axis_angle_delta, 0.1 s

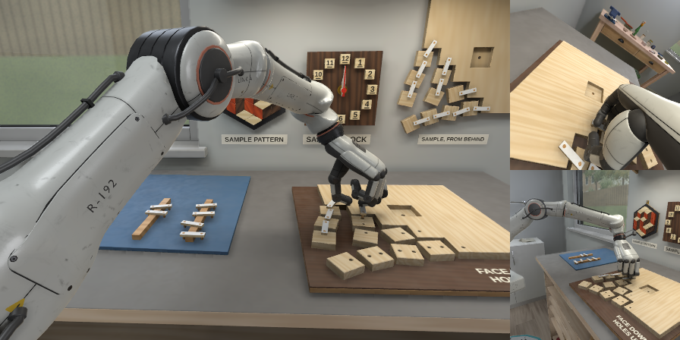R 471 -641 42, 4 4 -100, -55 -83 -5, 2, tips 24 49 155, 26 83 155, 9 61 105, -14 57 93, -31 56 83. Base. Camera -145 -185 389, 90 -28 -32, -30 -95 -1

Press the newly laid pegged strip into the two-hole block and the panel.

position: 0.0 0.1 -1.4; rotation: 0.96 -0.27 0.10 0.2; gripper: 0.3; thumb: 0.0 0.0 0.0; index: -0.1 0.2 0.1; middle: 0.0 0.0 0.0; ring: 0.0 0.0 0.1; little: 0.0 -0.1 0.1
base: 0.0 0.0 0.0
